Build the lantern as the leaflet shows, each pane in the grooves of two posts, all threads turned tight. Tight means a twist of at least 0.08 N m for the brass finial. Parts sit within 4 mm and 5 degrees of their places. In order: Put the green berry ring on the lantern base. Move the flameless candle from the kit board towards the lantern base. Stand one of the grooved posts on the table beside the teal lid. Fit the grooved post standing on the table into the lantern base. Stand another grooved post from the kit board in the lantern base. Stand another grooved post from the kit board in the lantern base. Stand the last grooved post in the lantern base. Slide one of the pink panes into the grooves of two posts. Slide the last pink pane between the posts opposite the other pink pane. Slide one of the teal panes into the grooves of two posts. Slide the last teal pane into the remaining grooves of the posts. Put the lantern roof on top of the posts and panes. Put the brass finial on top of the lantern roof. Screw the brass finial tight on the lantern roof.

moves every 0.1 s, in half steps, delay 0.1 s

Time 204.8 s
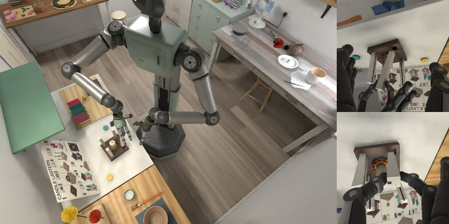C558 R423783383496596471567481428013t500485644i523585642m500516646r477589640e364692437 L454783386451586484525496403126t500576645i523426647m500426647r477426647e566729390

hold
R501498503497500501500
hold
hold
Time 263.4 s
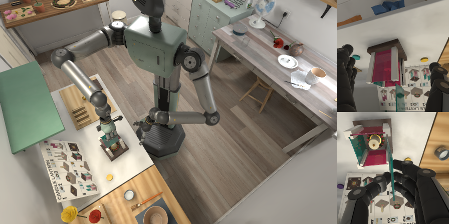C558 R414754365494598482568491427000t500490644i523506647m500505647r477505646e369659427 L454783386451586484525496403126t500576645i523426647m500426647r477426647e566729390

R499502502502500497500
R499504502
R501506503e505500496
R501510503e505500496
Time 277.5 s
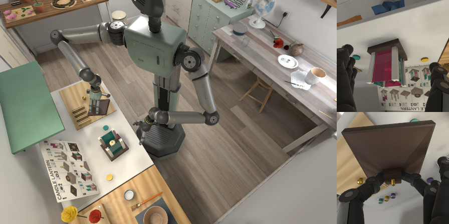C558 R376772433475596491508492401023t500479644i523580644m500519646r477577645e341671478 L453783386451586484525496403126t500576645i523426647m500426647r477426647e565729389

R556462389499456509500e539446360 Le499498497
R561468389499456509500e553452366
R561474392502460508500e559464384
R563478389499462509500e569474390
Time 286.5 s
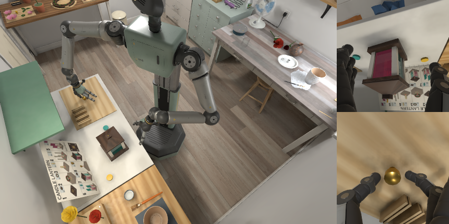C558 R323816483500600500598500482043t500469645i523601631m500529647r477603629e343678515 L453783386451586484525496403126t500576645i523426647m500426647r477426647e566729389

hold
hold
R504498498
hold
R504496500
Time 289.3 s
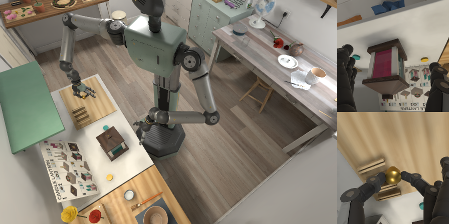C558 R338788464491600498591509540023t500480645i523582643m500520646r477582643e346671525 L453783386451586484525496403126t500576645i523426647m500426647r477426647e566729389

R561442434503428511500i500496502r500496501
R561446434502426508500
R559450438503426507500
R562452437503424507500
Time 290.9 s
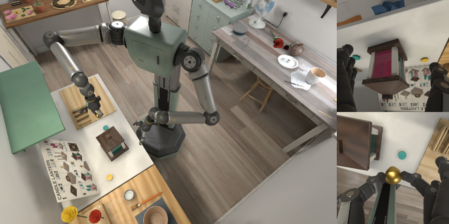C558 R389758401497600493411501545023t500480645i523578645m500520646r477578645e347661458 L453783386451586484525496403126t500576645i523426647m500426647r477426647e565729389

R569494406510434499500e571476379
R563498408510440499500e580468387
R554502418505452499500
R541508441503466499500
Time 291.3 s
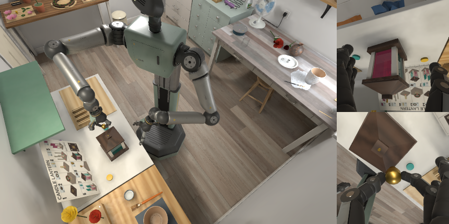C558 R403758379500600500400500499023t500480645i523578645m500520646r477578645e362656434 L454783386451586484525496403126t500576645i523426647m500426647r477426647e566729389

R524510465501480498500
R512510484500490500500
hold
R500500500
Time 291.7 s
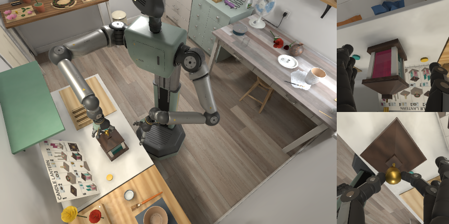C558 R406760375499600501400499492023t500480645i523578645m500520646r477578645e367657429 L454783386451586484525496403126t500576645i523426647m500426647r477426647e566729389

hold
R501498503
hold
R499498502
R498500499
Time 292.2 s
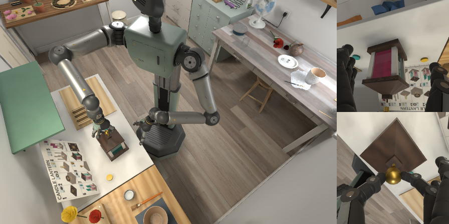C558 R406760375499600500400499492023t500480645i523578645m500520646r477578645e367657429 L454783386451586484525496403126t500576645i523426647m500426647r477426647e566729389

R498504499
R499508502
R501510503
R501510503
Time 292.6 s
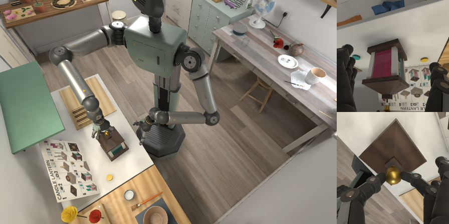C558 R405762375499600500400499492023t500480645i523578645m500520646r477578645e368658429 L453783386451586484525496403126t500576645i523426647m500426647r477426647e566729389

R501510503
R501510503
R501510503
R501508503
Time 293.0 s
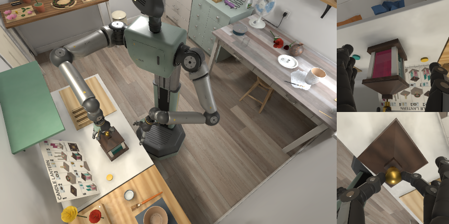C558 R405765374499600500400499492023t500480645i523578645m500520646r477578645e368660428 L453783386451586484525496403126t500576645i523426647m500426647r477426647e566729389

R501504503
hold
hold
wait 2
R498500503
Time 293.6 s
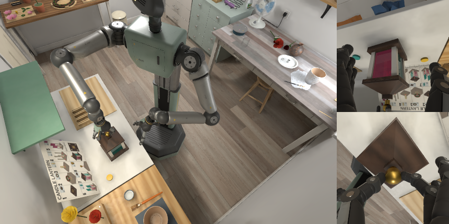C558 R405765374499600500400499492023t500480645i523578645m500520646r477578645e368660428 L454783386451586484525496403126t500576645i523426647m500426647r477426647e566729389

hold
hold
hold
R501500503501544498500
R501500503501588498500
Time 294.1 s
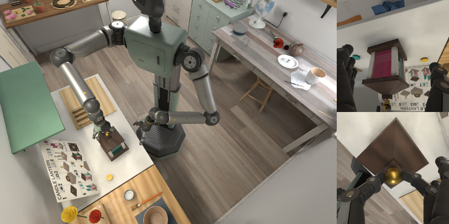C558 R405765375499600501400499505023t500480645i523578645m500520646r477578645e367661428 L454783386451586484525496403126t500576645i523426647m500426647r477426647e566729389

R501500503500606500500
R501500503502608501500e504508498
R502500501502606501500
R502500501502608501500e504504498
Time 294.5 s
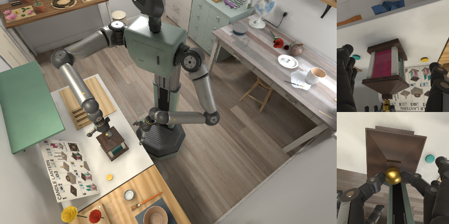C558 R405765374500600501433499574023t500480645i523578645m500520646r477578645e367664429 L453783386451586484525496403126t500576645i523426647m500426647r477426647e566729389

R502500501500610500500e500500500
R500500500500608500500e500500500
R499500502502608501500e501500498
R501500503502606501500
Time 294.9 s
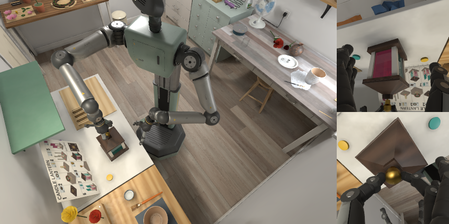C558 R405765374501600501508499600023t500480645i523578645m500520646r477578645e367664429 L453783386451586484525496403126t500576645i523426647m500426647r477426647e566728390

R502500501501610503500e504504498
R500500500501610503500e502500497
R500500500500606500500e503496499
R499502502500608500500e499504502
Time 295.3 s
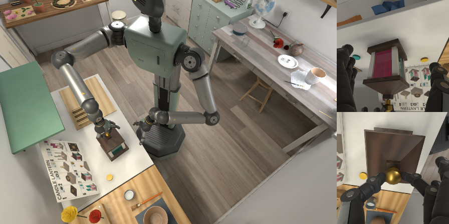C558 R405765374501600500577499563023t500480645i523578645m500520646r477578645e366664429 L453783386451586484525496403126t500576645i523426647m500426647r477426647e566729389

R499502502502608501500e501506498
R499500502502608501500e501504498
R499500502502606501500e498506499
R498502503501608503500e501500498
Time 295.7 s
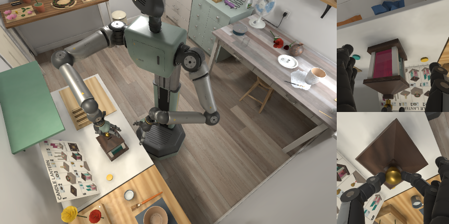C558 R405765374501600500599499487023t500480645i523578645m500520646r477578645e366665430 L454783386451586484525496403126t500576645i523426647m500426647r477426647e566729389

R498502503501608503500e504500498
R499500502502608501500e504502498
R499502502500610500500e500502500
R498502503501608503500e501506498
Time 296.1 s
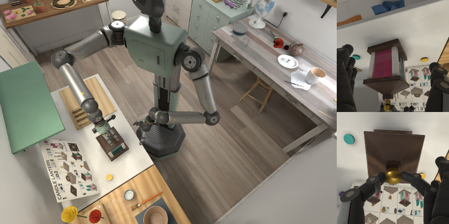C558 R405765374501600500560499420023t500480645i523578645m500520646r477578645e366664430 L454783386451586484525496403126t500576645i523426647m500426647r477426647e566729390

R500500504501608503500e502500497
R500502504502600501500
R501502503500562500500
R500500504500524500500
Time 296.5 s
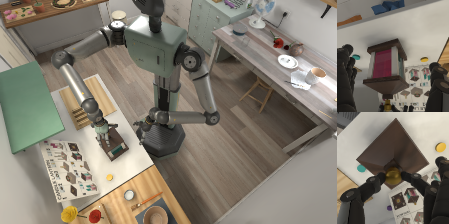C558 R405765374500600499497499400023t500479645i523578645m500520646r477578645e366666430 L454783386451586484525496403126t500576645i523426647m500426647r477426647e566729390

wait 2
Rt500512496m500482494
Rt500504499m500494498
Rt500499500m500500501
Rm500501500
R499502502t500499500
Rm500501500
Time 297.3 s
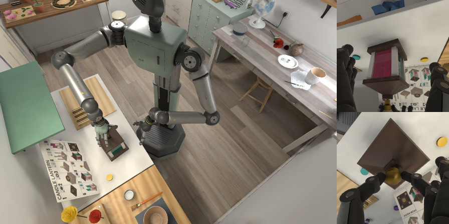C558 R405766374500600500494499400027t500477645i523578645m500522646r477578645e365666430 L454783386451586484525496403126t500576645i523426647m500426647r477426647e566729390

Rt500496500i500503499m500503500r500503499
Rt500495500m500504500
Rt500495500
Rt500497500i500506497m500501500r500506497
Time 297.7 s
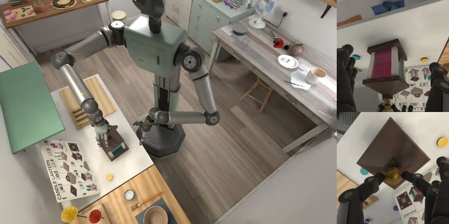C558 R405766374500600500495500400033t500474645i523581644m500525646r477580644e366666430 L453783386451586484525496403126t500576645i523426647m500426647r477426647e566729390

R501498503500492500500t500499500i500512493r500513493e505492496
R501498503500454500500i500516489r500514492e509486494
R502496501500414500500i500515489m500501500r500513491
R502496501498396499500i500511492r500511492e509478494
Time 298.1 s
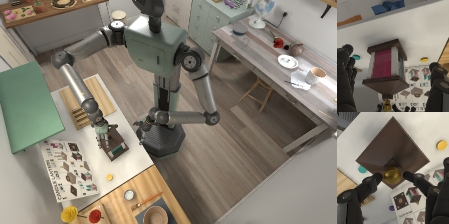C558 R405766375500600500518500402035t500472645i523593637m500525646r477592637e366664429 L454783386451586484525496403126t500576645i523426647m500426647r477426647e566729390

R502496501498394499500i500507495r500508493
R501498503498392499500e511470493
R501498503498392499500i500501499
R501498503500392500500
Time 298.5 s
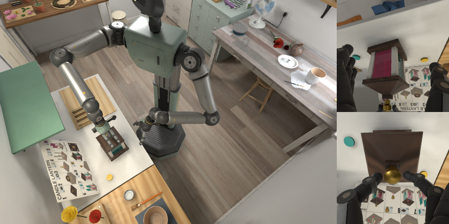C558 R405765374500600499583499444036t500472645i523602630m500526646r477599632e368658428 L454783386451586484525496403126t500576645i523426647m500426647r477426647e566729389

R502498501500390500500i500502498r500502498
R503498502499394497500r500502498e514472492
R501498503499394497500
R501498505498392499500r500502498
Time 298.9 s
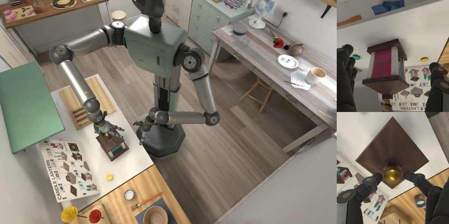C558 R405765374501600500598499522036t500472645i523601631m500526646r477597634e371652427 L453783386451586484525496403126t500576645i523426647m500426647r477426647e566729389

R502498504498392499500r500503497e511492493
R501496503498394499500e501504498
R501498503498392499500r500505496e501504498
R501498503498394499500e502508497
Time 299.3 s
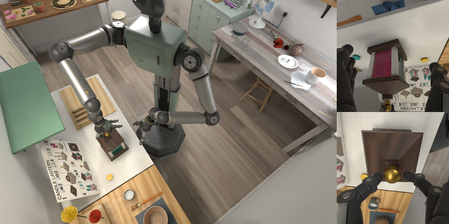C558 R405765374501600500552499586036t500472645i523601631m500526646r477595636e372650426 L454783386451586484525496403126t500576645i523426647m500426647r477426647e566729389

R501496503498394499500
R500498504498392499500r500504496e505502496
R500498504500392500500r500503497
R500498504500394500500r500503497e501502498
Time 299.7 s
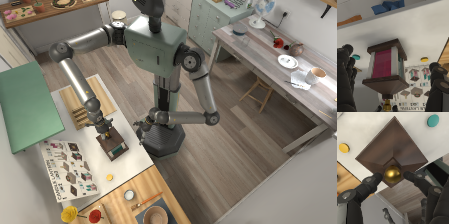C558 R405765375500600501465499594036t500472645i523601631m500526646r477599632e373650426 L454783386451586484525496403126t500576645i523426647m500426647r477426647e566729389

R501496503498390499500e501504498
R498498503499392497500e497506501
R498498503499392497500
R498498503498394499500e500498500
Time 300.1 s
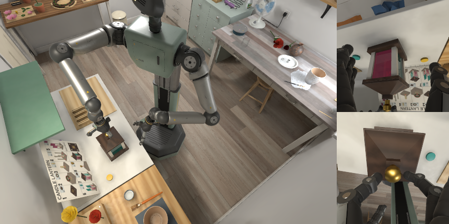C558 R405765375500600501413500549036t500472645i523601631m500526646r477599632e373649426 L454783386451586484525496403126t500576645i523426647m500426647r477426647e566729389

R501496503498398499500
R501498503500436500500
R501498503500478500500
hold
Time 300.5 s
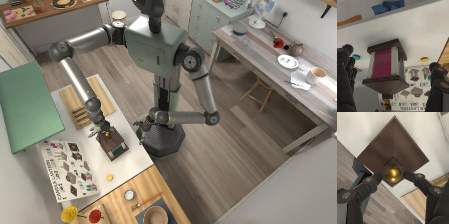C558 R405764375499600501400499492036t500472645i523601631m500526646r477599632e373648426 L453783386451586484525496403126t500576645i523426647m500426647r477426647e566729390

hold
Rt500502500i500502498m500499500
Rt500505500m500496500
Rt500505500
Rt500505500m500496500
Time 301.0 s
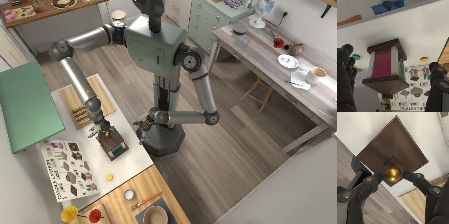C558 R405764375499600501400500492030t500476645i523600631m500524646r477599632e373648426 L453783386451586484525496403126t500576645i523426647m500426647r477426647e566729390

Rt500505500m500496500
Rt500505500m500496500
Rt500501500m500499500
Rt500506498i500501499m500491497r500502498
Rt500512495i500498502m500482493r500499501
Rt500516493i500495504m500476490r500496504
R502498501500508500500t500515494i500493505r500494505
R502498501500544500500t500515494i500493505m500477491r500494505
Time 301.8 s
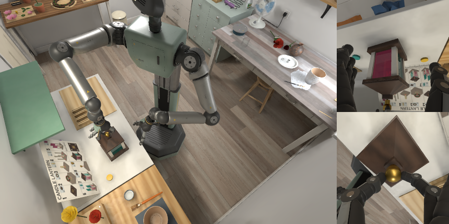C558 R405764375499600501400499493023t500480644i523597634m500520646r477596635e373648426 L454783386451586484525496403126t500576645i523426647m500426647r477426647e566729390

R502498501499584502500i500493505r500494504
R499498502499604502500i500493504
R501498503500608500500i500493504
R499498502502608501500
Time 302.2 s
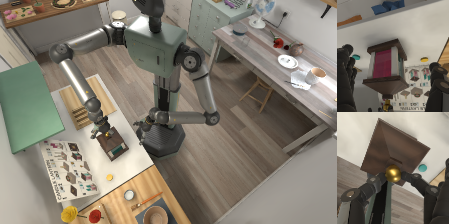C558 R405765375500600500414500552022t500480644i523588640m500520646r477586642e370654427 L454783386451586484525496403126t500576645i523426647m500426647r477426647e566729390

R502498501502608501500i500494503m500477491r500503498
R502498501501608503500i500494503
R500498500501608503500
R500498500500608500500i500495502e492522505
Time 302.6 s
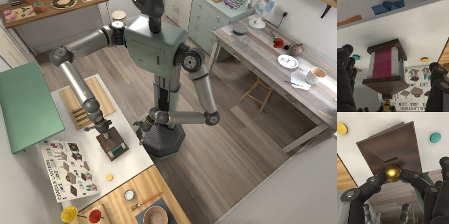C558 R405765374500600501478499598022t500480644i523581644m500520646r477585643e368661428 L453783386451586484525496403126t500576645i523426647m500426647r477426647e566729390

R499498502500608500500
R501498503502606501500e495516501
R499498502502608501500e500506500
R499498502501606503500
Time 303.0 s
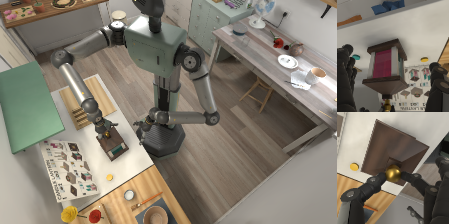C558 R405765374501600500556499583022t500480644i523578645m500520646r477585642e366664429 L453783386451586484525496403126t500576645i523426647m500426647r477426647e566729389

R501498503501606503500e505498496
R501498503500608500500
R501498503500606500500e500498500
R498500503502608501500e505496496
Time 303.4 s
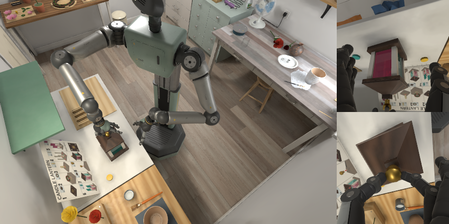C558 R405765374501600500598499518022t500480644i523577645m500520646r477585642e366664430 L454783386451586484525496403126t500576645i523426647m500426647r477426647e566729390

R499498502502608501500
R501498503500608500500e502502501
R500498504502610501500
R500498504502606501500e505494496
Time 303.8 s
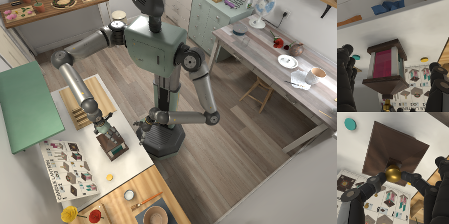C558 R405765374500600499581500441022t500480644i523577645m500520646r477586642e366664430 L453783386451586484525496403126t500576645i523426647m500426647r477426647e566729389

R500498504502608501500
R500498504501608503500e505494496
R500500504500600500500e503500499
R501498503500562500500
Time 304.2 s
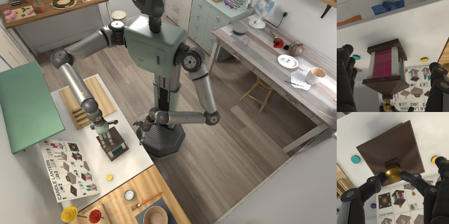C558 R404765375499600500514500401022t500480644i523577645m500520646r477586642e366663430 L453783386451586484525496403126t500576645i523426647m500426647r477426647e566729390

R501498503500524500500
hold
hold
Rt500511496m500482493r500502499
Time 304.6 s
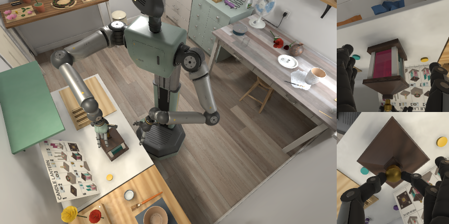C558 R405765375500600500495500400023t500480645i523577645m500520646r477586642e366664430 L453783386451586484525496403126t500576645i523426647m500426647r477426647e566729390

Rt500504499m500494498r500501500
Rt500499500m500501500
hold
Rt500499500
Rm500501500r500501500
Rt500497500i500502499m500503500r500502499
Rt500495500m500504500
Rm500503500
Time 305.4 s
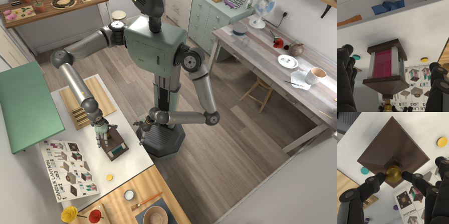C558 R405765375500600500495500400030t500476645i523578644m500524646r477586642e366664430 L454783386451586484525496403126t500576645i523426647m500426647r477426647e566729390

Ri500506497m500501500r500504497
R501498503500492500500i500514492r500508494
R501498503500454500500t500499500i500517490r500511492
R502498501498416499500t500499500i500515490r500510492e509478494
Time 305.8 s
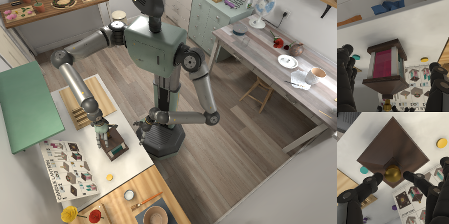C558 R404765375500600500509500400035t500473645i523590638m500526646r477593637e366663430 L453783386451586484525496403126t500576645i523426647m500426647r477426647e566729390

R502498501498396499500i500511492r500509493
R502498501498394499500i500507494
R501500503498392499500i500505496e511474493
R501500503500392500500r500503497
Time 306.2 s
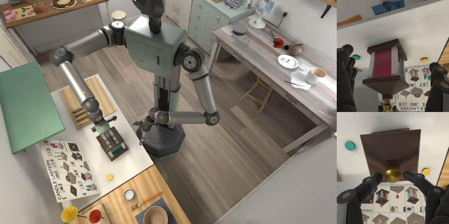C558 R405765374500600499577499436035t500473645i523601630m500526646r477601631e368658428 L454783386451586484525496403126t500576645i523426647m500426647r477426647e566729390

R502498501500390500500
R502498501499392497500
R501498503498394499500r500503497e517472492
R501498505498394499500r500503497
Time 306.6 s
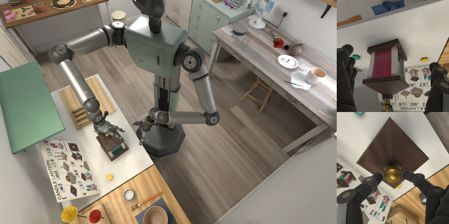C558 R405765374501600500599499512035t500473645i523603629m500526646r477599632e371652427 L453783386451586484525496403126t500576645i523426647m500426647r477426647e566729389

R501498503498394499500r500503497e508492495
R501498503498390499500
R501500503498392499500r500503498e506504494
R501498503500394500500e498508499
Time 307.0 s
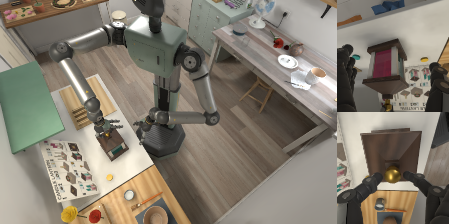C558 R405765374501600500560500580035t500473645i523602629m500526646r477599632e372650426 L453783386451586484525496403126t500576645i523426647m500426647r477426647e566729390

R500500504500394500500r500504496
R501498503498390499500r500502498e501506498
R502498504499392497500
R500498504499394497500e502508497
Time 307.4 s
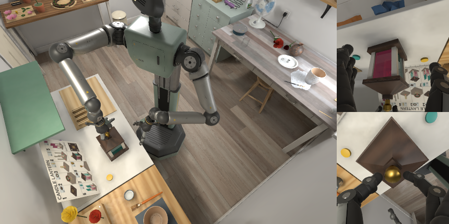C558 R405765375500600501484499599035t500473645i523602629m500526646r477602629e372650426 L454783386451586484525496403126t500576645i523426647m500426647r477426647e566729389

R501498503498394499500
R500500504498392499500e501502498
R500498504498392499500e501504498
R498498503498392499500e497506501
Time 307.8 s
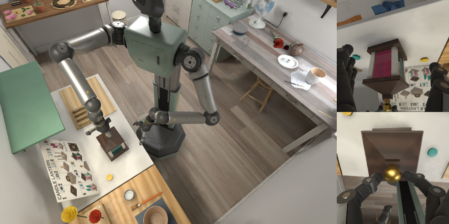C558 R405765375500600501418499557035t500473645i523602629m500526646r477602629e372650426 L454783386451586484525496403126t500576645i523426647m500426647r477426647e566729390

R499498502498392499500
R498498503498400499500e501504498
R501498503500438500500
R501500503500478500500
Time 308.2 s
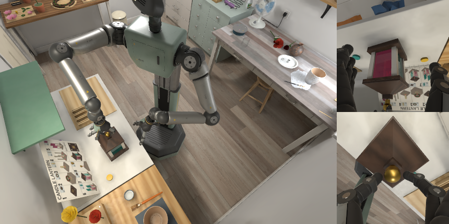C558 R405765375499600501400499493035t500473645i523602629m500526646r477602629e372650426 L454783386451586484525496403126t500576645i523426647m500426647r477426647e566729390

R501498503
hold
Rt500502500m500499500
Rt500505500m500496500
hold
